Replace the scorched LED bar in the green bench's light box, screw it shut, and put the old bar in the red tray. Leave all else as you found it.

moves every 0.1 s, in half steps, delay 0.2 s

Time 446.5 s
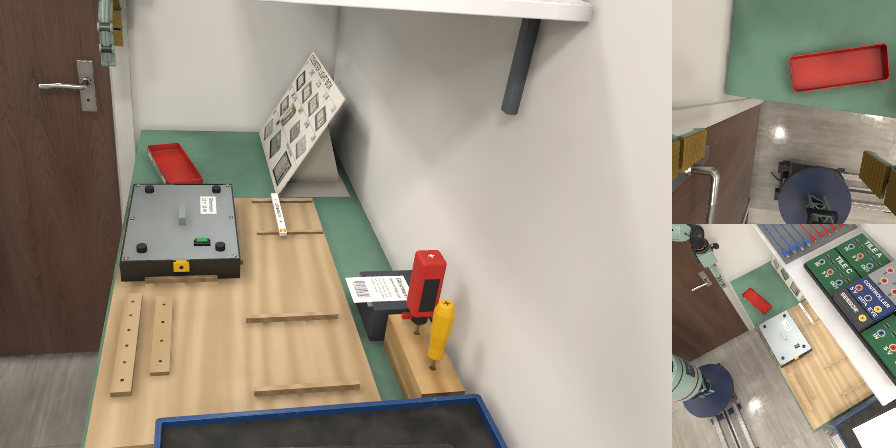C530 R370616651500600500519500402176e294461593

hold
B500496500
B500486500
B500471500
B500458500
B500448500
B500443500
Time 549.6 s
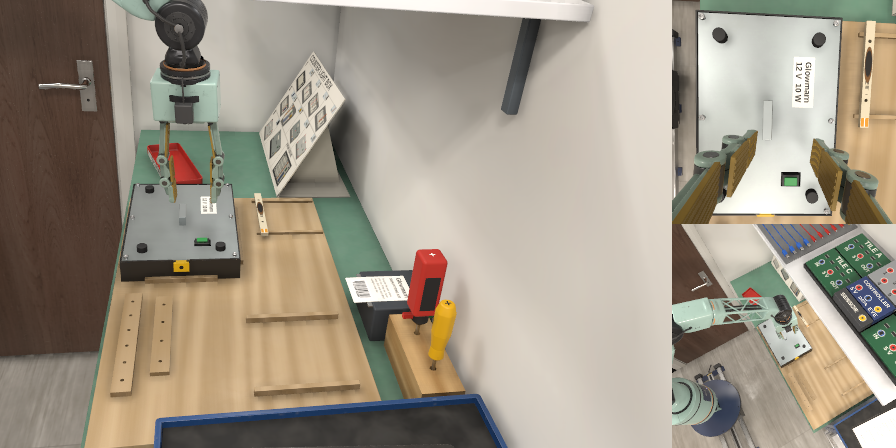C530 R446645531505600507600495502070e340505514

R584488428514536487500
R586488425515536486500
R587490428515536486500
R585488427515536486500
R585488427513536485500
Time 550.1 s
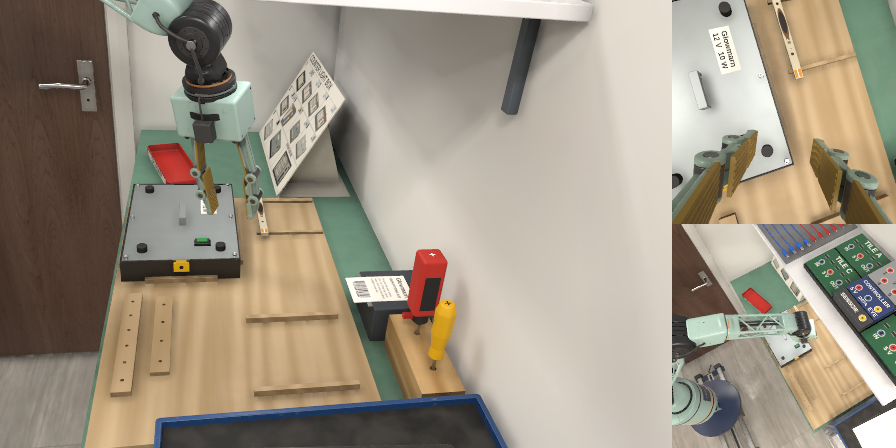C530 R469642513516597517595489470070e348511501

R587488428513536485500
R585488427513536485500
R587490428513536485500
R585488427513536485500
R587488428515538486500
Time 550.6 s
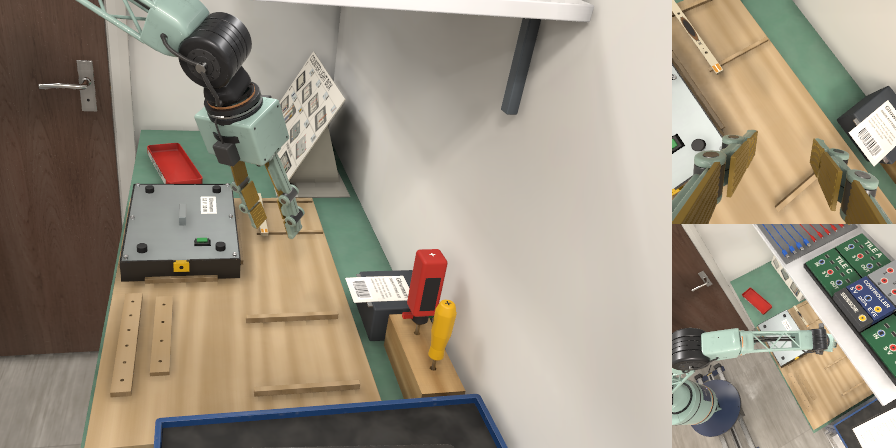C530 R491638494531593522579487440070e356519490

R587488428515538486500
R588490426513536485500
R585488427513536485500
R585488427513538485500
R587488428514538483500
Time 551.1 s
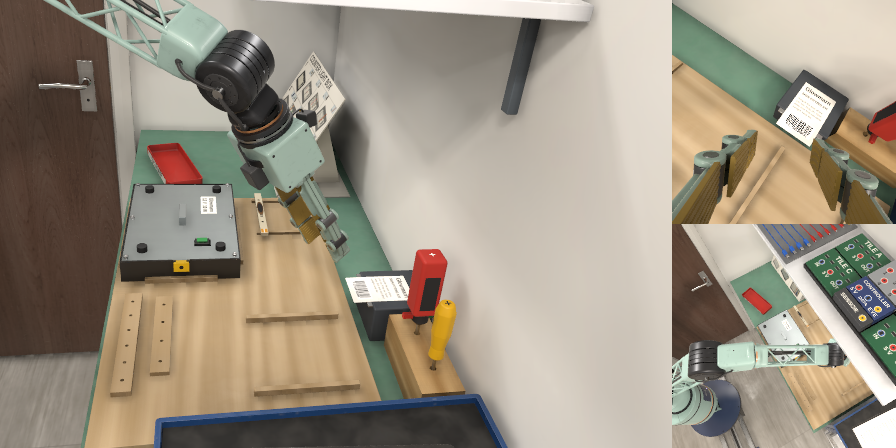C530 R513635475546587521555491417070e364529480

R586490429513536485500
R575490437511532485500
R561492449508526486500
R546494464505520487500
R534496473503516490500
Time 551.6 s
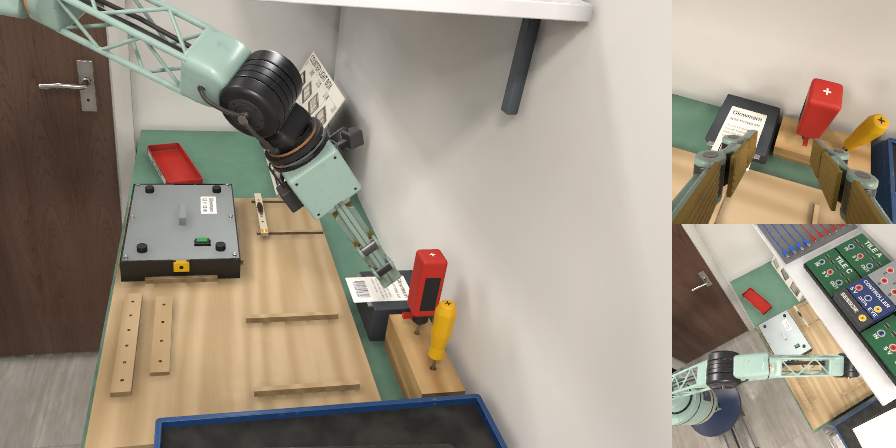C530 R533631458558580515528499404070e372541473

R520498486
R507500495500504496500
hold
R500502500
R502502501
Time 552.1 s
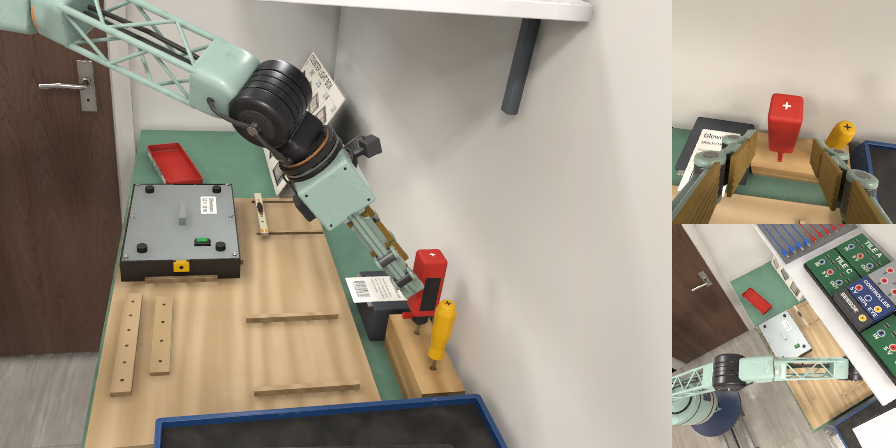C530 R539631453563577512519500402070e374544472

R514516503
R528534507
R536546509
R536544509
R533538507499498497500
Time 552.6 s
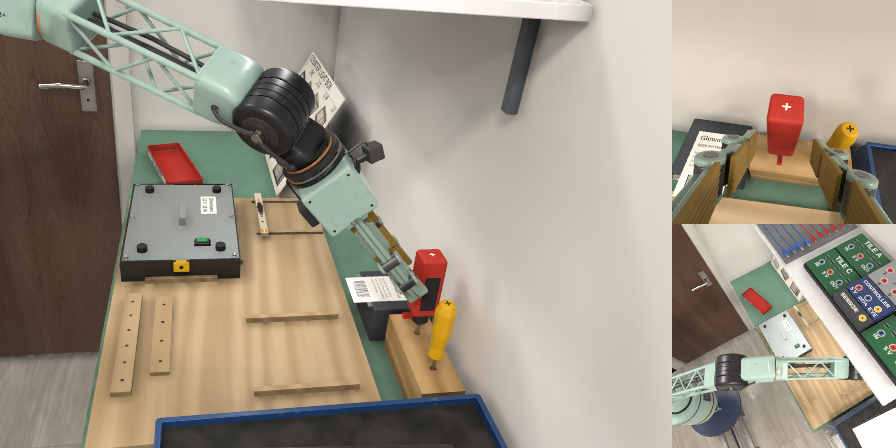C530 R543635454562577512519500402070e378550473

R528534507
R517520503
R506506501
hold
hold
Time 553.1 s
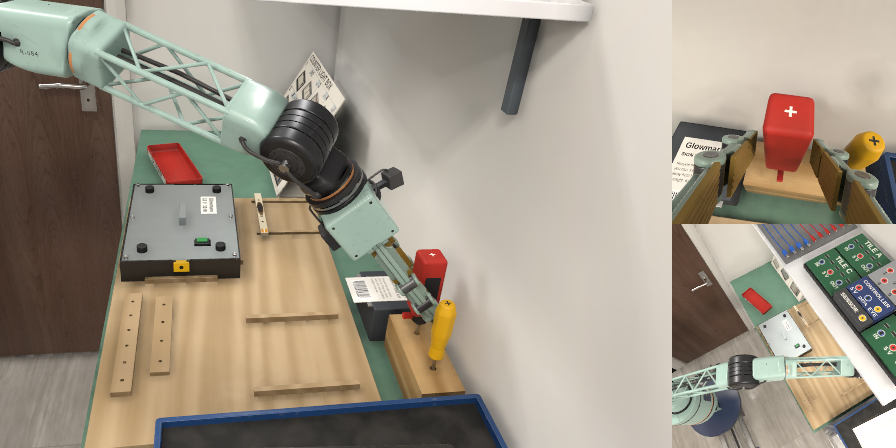C530 R549643455563577513520500402070e383558473

R500500500500500500460
R500500500500500500460
R500502500500500500460
R500502500500500500460
R500500500500500500460
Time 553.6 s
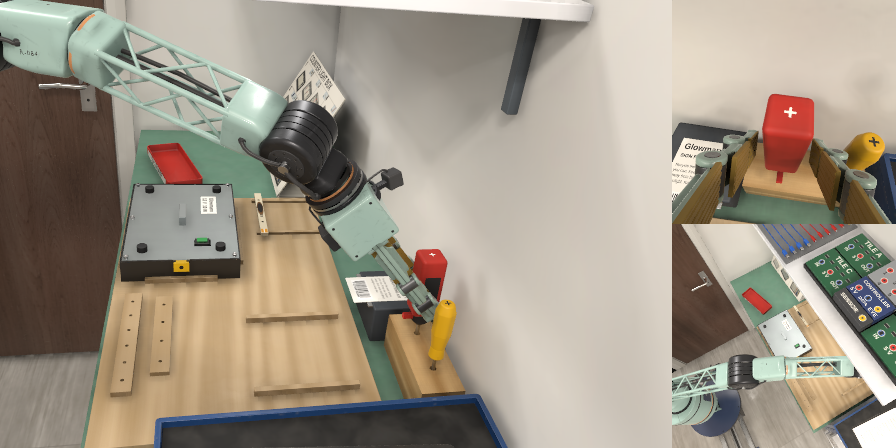C530 R549643455563577512520500402055e383558473

R500500500500500500490
R500496500500500500490
R500480500500500500490
R500458500
R498436499
